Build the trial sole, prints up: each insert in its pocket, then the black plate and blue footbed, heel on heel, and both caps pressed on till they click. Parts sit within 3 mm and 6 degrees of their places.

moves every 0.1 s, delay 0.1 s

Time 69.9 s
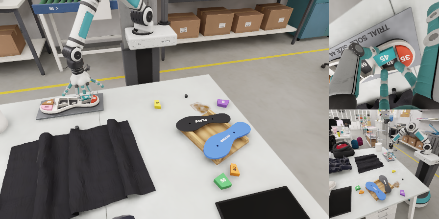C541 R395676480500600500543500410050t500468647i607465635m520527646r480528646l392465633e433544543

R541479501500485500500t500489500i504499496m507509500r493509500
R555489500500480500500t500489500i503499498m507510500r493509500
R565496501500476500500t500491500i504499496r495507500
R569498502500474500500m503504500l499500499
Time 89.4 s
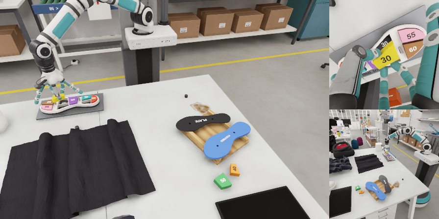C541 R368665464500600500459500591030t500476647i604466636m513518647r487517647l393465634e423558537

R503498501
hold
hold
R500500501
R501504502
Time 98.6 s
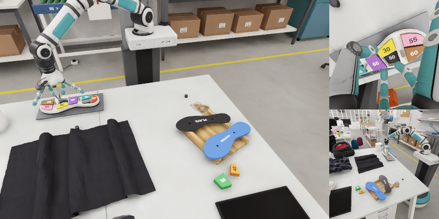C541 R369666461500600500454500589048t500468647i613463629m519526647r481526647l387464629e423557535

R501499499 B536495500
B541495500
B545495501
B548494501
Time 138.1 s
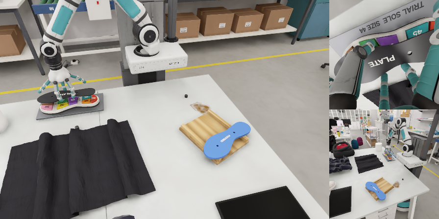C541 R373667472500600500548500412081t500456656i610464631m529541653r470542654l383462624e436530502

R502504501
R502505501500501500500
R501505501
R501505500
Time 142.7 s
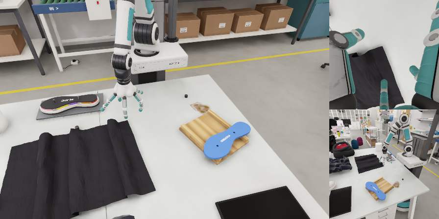C541 R463668444498600501564502423124t500430646i613463629m541557647r459556647l387464629e474519497

R566500478500496498500
R567500478500495499500
R567499478500495499500
R566499479500496498500
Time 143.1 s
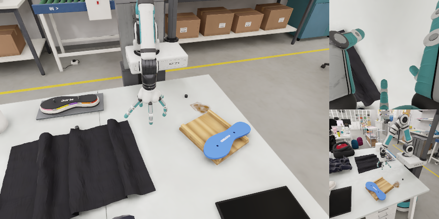C541 R492668435498600501569502428124t500430646i613463629m541557647r459556647l387464629e484521491

R566500478499496498500
R566500478499495499500
R566499478500495499500
R566499478500496498500
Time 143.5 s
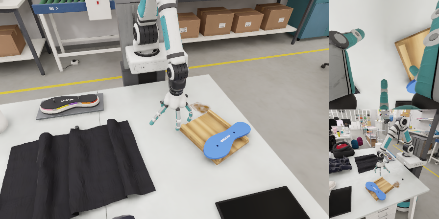C541 R521668426498600500574501433124t500430646i613463629m541557647r459556647l387464629e496526484

R566499479500496498500
R566500479500496499500
R566500478500496499500
R564499479499495499500
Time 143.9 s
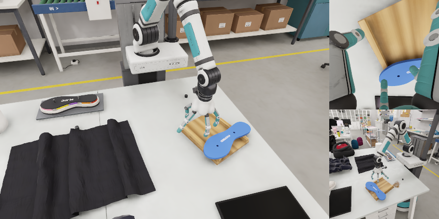C541 R550668417499600501578501437124t500430646i613463629m541557647r459556647l387464629e510534477

R555499483499496499500
R543500487500497499500
R527503491
R514505495499499499500
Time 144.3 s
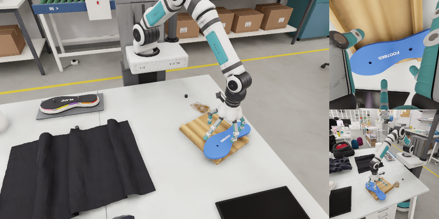C541 R575668409499600501581501442124t500430646i613463629m541557647r459556647l387464629e522545472

R505503498
R500501500
hold
hold
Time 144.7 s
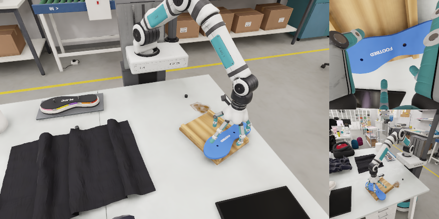C541 R579670407499600500582500443124t500430646i613463629m541557647r459556647l387464629e525548470

hold
hold
R498498501
R497498501
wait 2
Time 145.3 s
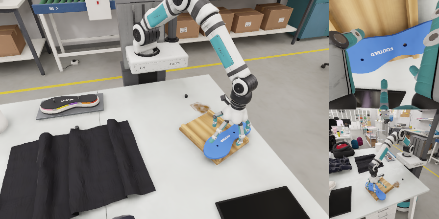C541 R578670407500600500582500443124t500430646i613463629m541557647r459556647l387464629e524548470

hold
R497503500t500504500m499498500r502498500
R497508500t500506500m497496500r503496500
R497514500
R498517500m497496500r503496500
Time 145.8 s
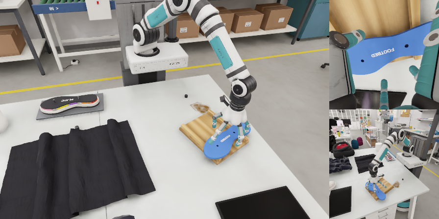C541 R578672407500600500582500443119t500433646i613463629m540555647r460555647l387464629e525548470

R498518500
R498514500t500501500
R498509501i499500501m498498500r502497500l501500501
R499504501t500508500i497501503m495492500r505492500l503501503
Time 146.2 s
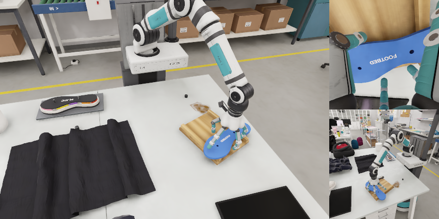C541 R578680407499600500582500443111t500436646i613463629m537552647r463551647l387464629e526552467

R499501501t500501500i499500500m500499500r499500500l500499500
Rt500499500m501501500r499502500l499500500
Ri502499498l499499499
Rr499502500
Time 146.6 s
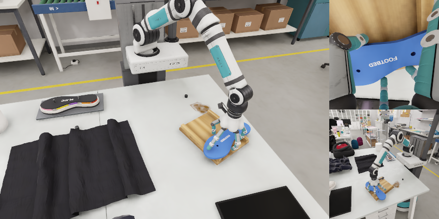C541 R578681407500600500582500443106t500439646i610464632m536549647r464549647l387463629e527553467

Rt500513500i504499496m494491500r506491500l496499496
Rt500512503i504499496m495494502r504494502l496499496
Rt500506504i504499496m497496502r503496502
Rt500507503i504499496m497496502r503496502l496499496
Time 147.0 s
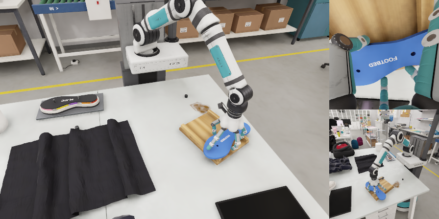C541 R578681407500600500582500443096t500445647i612464630m533546647r467546647l386463628e527553467

Rt500507503i504499496m497496502r503496502l498499498
Rt500508503i504499496r503496502
Rt500509502m498495502r503496502l499500499
Rt500509502i503499496r502495502l499500499
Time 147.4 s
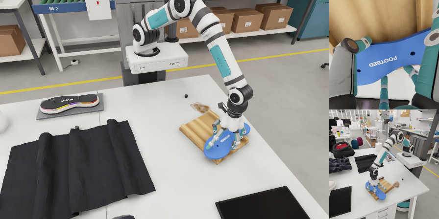C541 R578681407499600500582500443094t500447652i615463627m532545650r467546650l383462625e527553467

Rt500510502m499494502
Ri502499498r501494502
Rt500512501i504499496m500494502
R499503500500500499500
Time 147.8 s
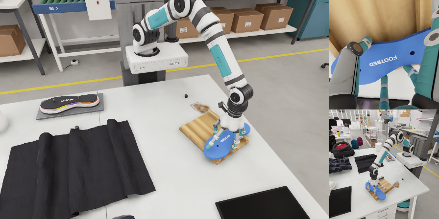C541 R578680407499600500582501442093t500448655i615463627m532545652r467546652l382462624e527553467

hold
hold
R499497500
R499490500
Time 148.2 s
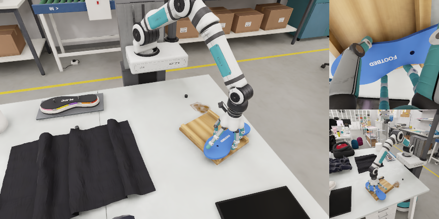C541 R578680407500600500582500442093t500448656i620461622m532545653r467546653l382462624e527553467

R496477501
R491466504
R479467508500501500500
R465477511500503500500
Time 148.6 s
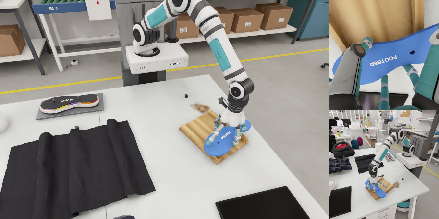C541 R576671407500600500582500442093t500449656i620461622m533545653r468547653l382462624e523547470

R449488516500504500500
R438495520500504500500
R432498521500504500500
R430499522501504501500
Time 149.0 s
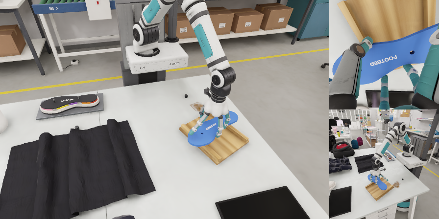C541 R556665414500600500579499438093t500449656i620461622m533545653r468547653l382462624e512535477

R430499522501504501500
R431499522500504501500
R431499522500504501500
R430499522500504500500
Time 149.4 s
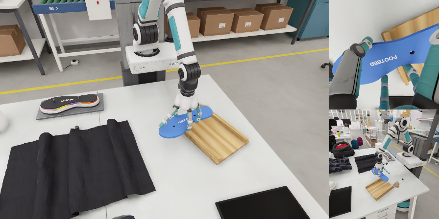C541 R525665423500600500575500434093t500449656i620461622m533545653r468547653l382462624e497526484

R430499522500504500500
R430499522500504501500
R430499521501505501500
R430499521501505501500
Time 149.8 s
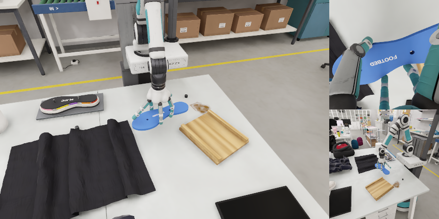C541 R495665433501600500570499429093t500449656i620461622m533545653r468547653l382462624e485520493

R430500521500504501500
R430500522500504502500
R430499521500504502500
R430499521500504501500
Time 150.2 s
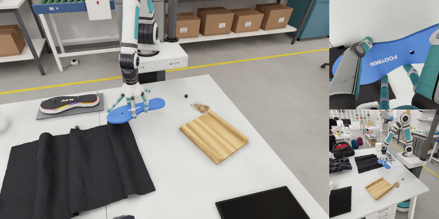C541 R465665442501600500565499424093t500449656i620461622m533545653r468547653l382462624e475518499

R429499521501504501500
R429499521501505501500
R429500521501505501500
R429500521500504502500
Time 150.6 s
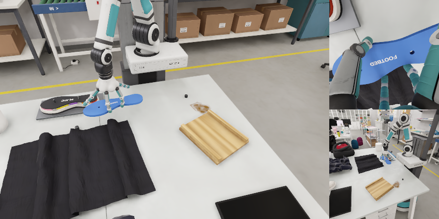C541 R435665452501600500560499420093t500449656i620461622m533545653r468547653l382462624e466519501

R429499521500504502500
R429499521501504501500
R429500521501504501500
R431500520501504501500
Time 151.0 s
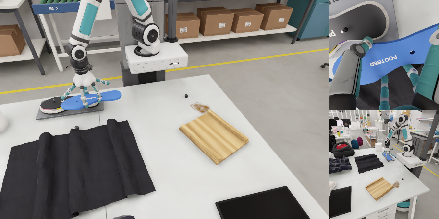C541 R405665461501600500555499417093t500449656i620461622m533545653r468547653l382462624e453522501

R437499519501504501500
R446499516500503501500
R463499511500502501500
R478499506
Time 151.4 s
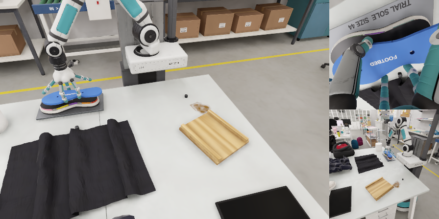C541 R378665470501600500550499414093t500449656i620461622m533545653r468547653l382462624e439528502

R490499502
hold
R501499500500501501500
hold
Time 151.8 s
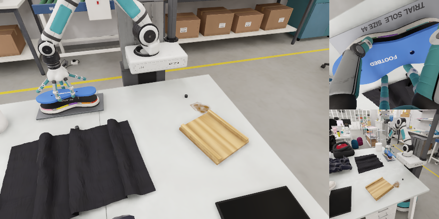C541 R372665471501600500550500413093t500449656i620461622m533545653r468547653l382462624e436530502

hold
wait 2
R501499499
R502499499
hold
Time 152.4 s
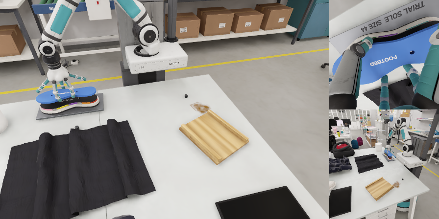C541 R372665471500600500549500413093t500449656i620461622m533545653r468547653l382462624e436529502

hold
hold
R501501501
R501503501
R500505501500501500500
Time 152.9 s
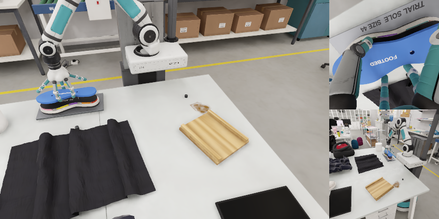C541 R372666471500600500549500413093t500449656i620461622m533545653r468547653l382462624e436529502

R500506501
R501505501
R501504500
R501504500
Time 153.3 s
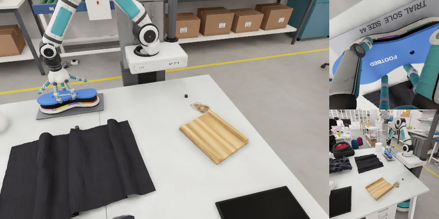C541 R372668471500600500548500412093t500449656i620461622m533545653r468547653l382462624e434531501

R501504500
R501504500
R501505500
R501508500
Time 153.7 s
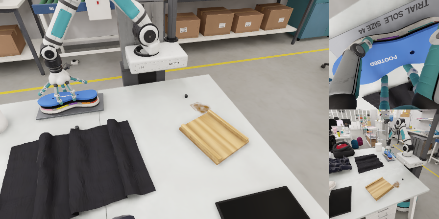C541 R372671471500600500548500412093t500449656i620461622m533545653r468547653l382462624e433532500

R501510501
R501508501
R501504500
R501502500
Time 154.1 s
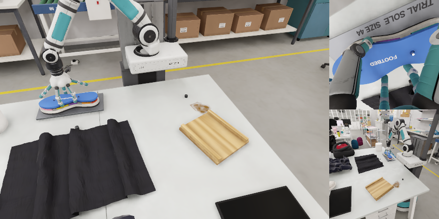C541 R372675471500600500548500412093t500449656i620461622m533545653r468547653l382462624e431533499

hold
hold
Rt500493499i497501503m505507500r497504500
Rt500485498m508510499r494508500
Rt500495497m503504498r496503498
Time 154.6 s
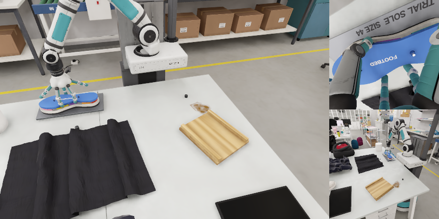C541 R372675471500600500548500412094t500448656i619462622m533546654r468548653l382462624e430534499

Rt500495497i497501503m503504498r496503498
Rt500494497i497501503m503504498r496503498
Rt500494497i497501503m503504498r497504498
Rt500495496m503504498r497504498
